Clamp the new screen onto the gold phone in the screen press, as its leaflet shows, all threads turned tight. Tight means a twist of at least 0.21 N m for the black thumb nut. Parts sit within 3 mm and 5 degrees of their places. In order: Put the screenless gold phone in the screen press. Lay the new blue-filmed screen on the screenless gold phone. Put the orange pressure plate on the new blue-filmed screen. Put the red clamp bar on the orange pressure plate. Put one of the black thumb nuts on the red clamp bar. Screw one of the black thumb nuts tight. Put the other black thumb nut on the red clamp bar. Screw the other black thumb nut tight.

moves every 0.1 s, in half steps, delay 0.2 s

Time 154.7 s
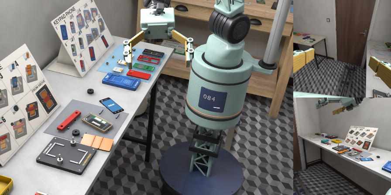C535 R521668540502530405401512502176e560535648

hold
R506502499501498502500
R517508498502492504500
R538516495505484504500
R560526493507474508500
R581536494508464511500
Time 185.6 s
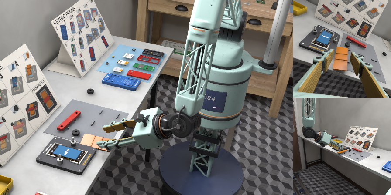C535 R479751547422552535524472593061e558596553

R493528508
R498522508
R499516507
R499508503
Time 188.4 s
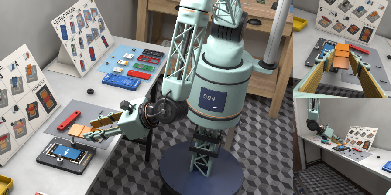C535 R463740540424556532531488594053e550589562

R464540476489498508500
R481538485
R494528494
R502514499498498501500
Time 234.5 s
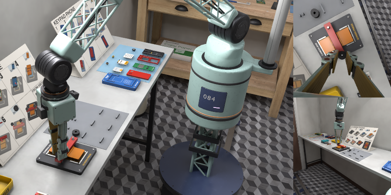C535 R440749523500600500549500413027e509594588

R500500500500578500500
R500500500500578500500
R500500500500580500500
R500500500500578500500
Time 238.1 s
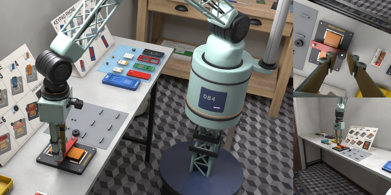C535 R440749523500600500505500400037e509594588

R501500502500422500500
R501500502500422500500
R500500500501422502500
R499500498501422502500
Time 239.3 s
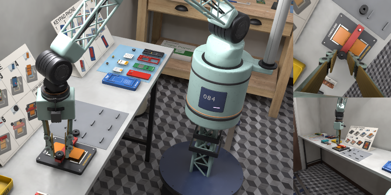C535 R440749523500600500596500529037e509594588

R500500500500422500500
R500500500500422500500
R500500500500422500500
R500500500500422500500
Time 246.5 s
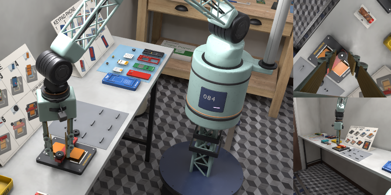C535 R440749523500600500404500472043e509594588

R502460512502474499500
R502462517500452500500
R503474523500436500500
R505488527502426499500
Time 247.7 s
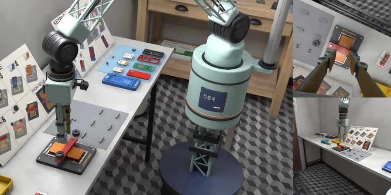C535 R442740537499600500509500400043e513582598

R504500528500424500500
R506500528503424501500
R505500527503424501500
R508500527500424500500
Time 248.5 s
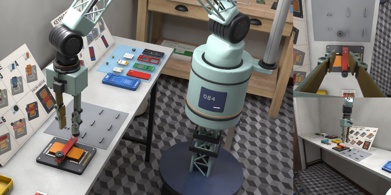C535 R445740550499600498596500472043e514576605

R505500527500424500500
R506500528500424500500
R506500528500424500500
R505500527500424500500
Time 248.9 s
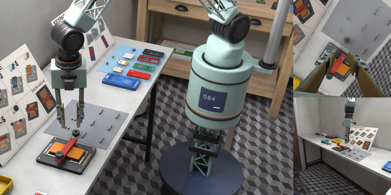C535 R446740556500600498595501530043e514574609

R504500528502422499500
R506508528502424499500
R505518527500426500500
R504528525500432500500
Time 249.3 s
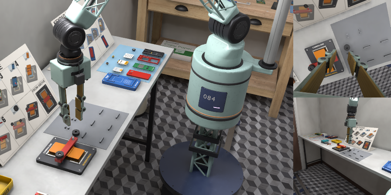C535 R447740562501600499562500578043e514572612

R503542519502448499500
R504546511502466499500
R503536505500484500500
R501522502
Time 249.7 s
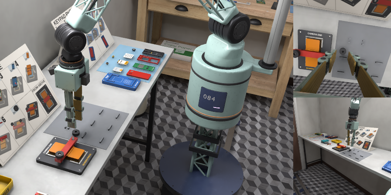C535 R448749567502600499526500597043e510575611

R500512500
R500502500501500502500
hold
R502498499500500500500
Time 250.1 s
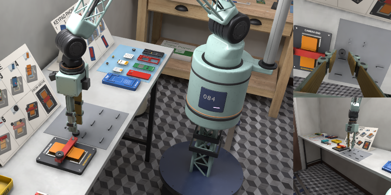C535 R448752567502600499523500597043e509577611

hold
hold
R500510500
R500520500501498502500
R500526500
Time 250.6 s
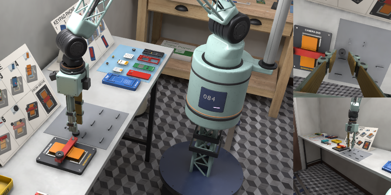C535 R448752567501600499523500597043e509577610

R500526500501500502500
R498522501
R500516500
R501508502
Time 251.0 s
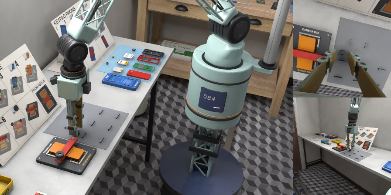C535 R448757567501600500523500597043e507580608

hold
hold
R500498500500500500481
hold
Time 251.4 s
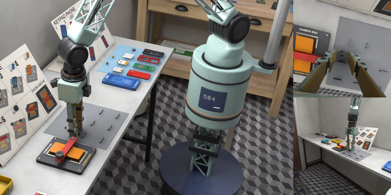C535 R448759567500600500523500597043e506581608

hold
hold
hold
hold
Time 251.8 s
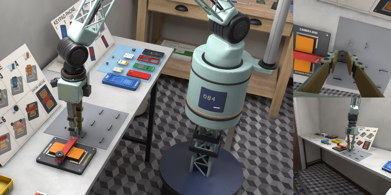C535 R448759567501600500523500597029e506581608

R500500500500500500491
hold
hold
R500486500
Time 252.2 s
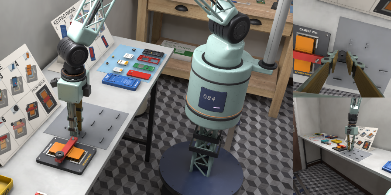C535 R448759567501600500523500597029e506581608

R499468498
R500448496500496500500
R499438489500490500500
R500434475502476499500
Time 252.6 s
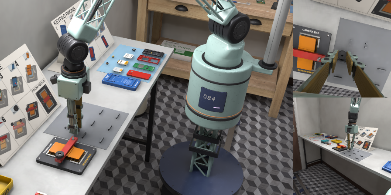C535 R448752566500600500522500598029e509577610

R500444459502460499500
R499470444502448499500
R498494437499442498500
R497510445499446498500
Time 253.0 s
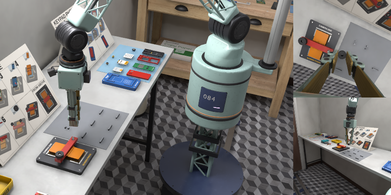C535 R448740558500600501494499600029e515573608

R499512457498458501500
R501516472496474502500
R500516487498486501500
R499510494
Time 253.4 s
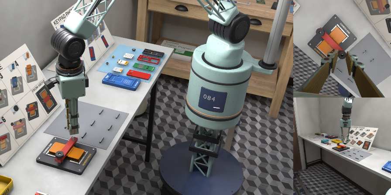C535 R448743549500600501462499593029e514578602

hold
R500500500498500501500
hold
hold
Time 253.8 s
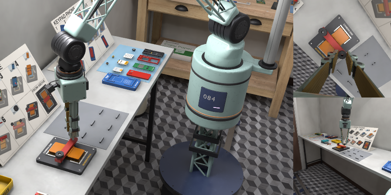C535 R448744548500600501460500592029e514578602

R502504499
R502510499
R502514499
R501512502
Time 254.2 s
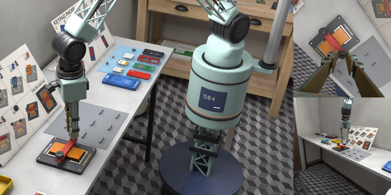C535 R448745548500600500460500592029e513579601

R500510500
R500510500
hold
hold
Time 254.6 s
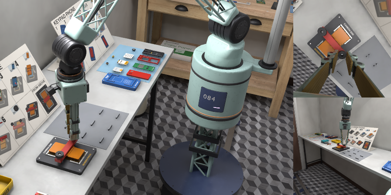C535 R448747548500600500460500592029e513580601

R500504500500534500500
R500504500500568500500
R500504500500580500500
R500504500500580500500
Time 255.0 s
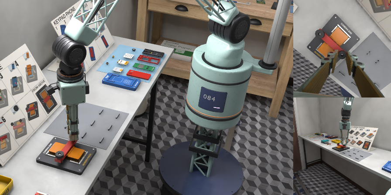C535 R448747548500600500484500599029e512580601

R500504500500580500500
R500504500500580500500
R501504502500580500500
R501504502500580500500
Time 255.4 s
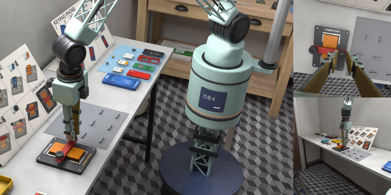C535 R448747548500600500544500590029e512580601

R501504502500580500500
R501504502500580500500
R501504502500580500500
R501504502500580500500
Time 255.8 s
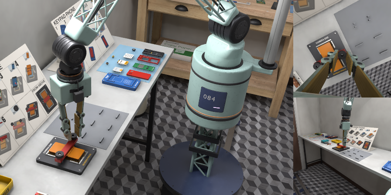C535 R448748548500600500588500548029e512580601

R501504502500580500500
R501504502500578500500
R501504502500580500500
R501504502500580500500
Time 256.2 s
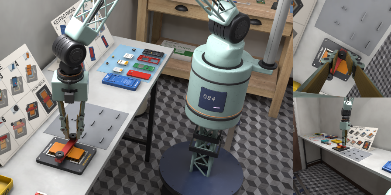C535 R448748548500600500599500489029e513580601

R501504502502580499500
R501504502502580499500
R501504502500580500500
R501504502500580500500
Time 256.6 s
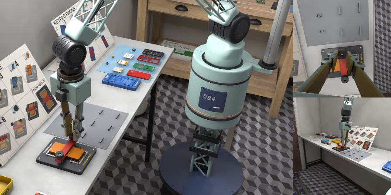C535 R448748548500600500575500434029e513580601

R501504502500580500500
R501504502502580499500
R501504502499580498500
R501504502499580498500
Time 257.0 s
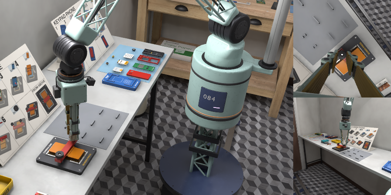C535 R448748548499600500524500403029e513580601

R501504502500580500500
R501504502502580499500
R501504502499580498500
R501504502499578498500
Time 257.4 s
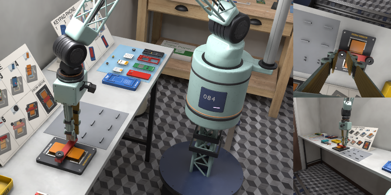C535 R448748548500600500464500407029e513580601

R500504500502580499500
R500504500502580499500
R500504500500580500500
R500504500500580500500
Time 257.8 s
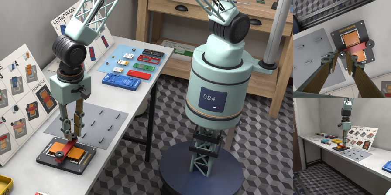C535 R448748548500600500417500444029e513580601

R500504500500580500500
R500504500499580498500
R500504500499580498500
R500504500500580500500
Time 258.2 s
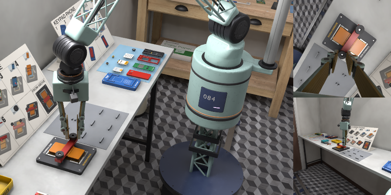C535 R448748548500600500400500502029e512580601

R500504500500580500500
R500504500500570500510
R500504500500538500508
hold
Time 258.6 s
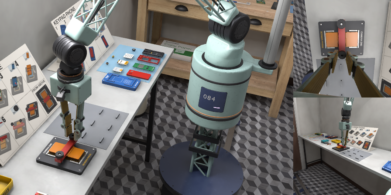C535 R448748548500600500418500557029e513580601

R500502500500502500500
R500498500500490500500
R500498500500460500500
R500500500500432500500
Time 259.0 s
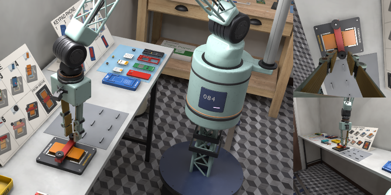C535 R448748548500600500419500558037e512580601

R500500500500422500500
R500500500500422500500
R500500500500422500500
R500500500500422500500
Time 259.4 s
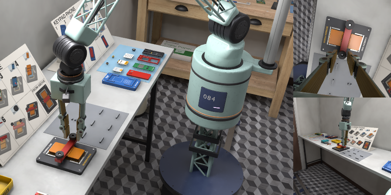C535 R448748548500600500400500506037e512580601

R500500500500422500500
R500500500500420500500
R500500500500422500500
R500500500500422500500
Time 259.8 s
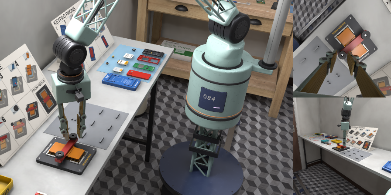C535 R448748548500600500415500448037e512580601

R500500500500422500500
R500500500500422500500
R500500500500422500500
R500500500500422500500
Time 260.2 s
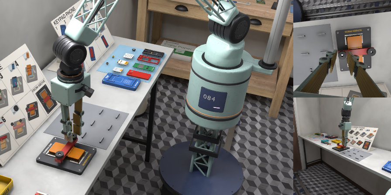C535 R448748548500600500460500408037e512580601

R500502500500422500500
R500502500500422500500
R500500500500422500500
R500498500500422500500
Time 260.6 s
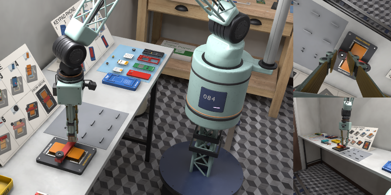C535 R448748548500600500519500402037e512580601

R500500500500422500500
R500500500500422500500
R500500500500422500500
R500500500500422500500
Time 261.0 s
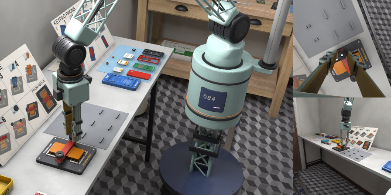C535 R448748548500600500572500431037e512580601

R500500500500422500500
R500500500500422500500
R500500500500422500500
R500500500498422501500
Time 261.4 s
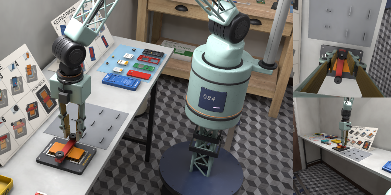C535 R448748548501600500599500484037e512580601

R500500500498422501500
R500500500500422500500
R500502500500422500500
R500500500500420500500
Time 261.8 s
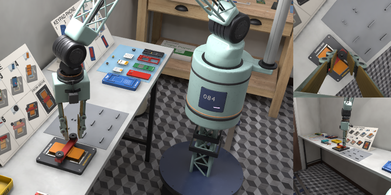C535 R448748548500600500590500543037e512580601

R500498500500422500500
R500500500500422500500
R500502500500422500500
R500500500500438500500
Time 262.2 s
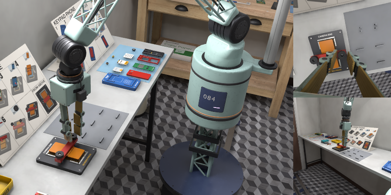C535 R448748548500600500549500587037e512580601

R500500500500468500500
hold
hold
R500500500500502500485
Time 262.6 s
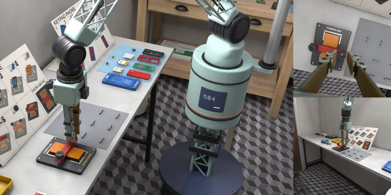C535 R448748548500600500521500598037e512580601

hold
hold
hold
hold
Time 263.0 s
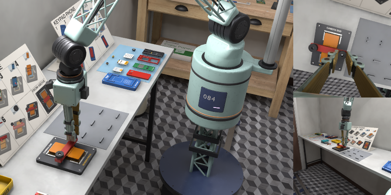C535 R448748548500600500521500598027e512580601

R500500500500500500492
hold
hold
R500500500500534500500
R500500500500568500504
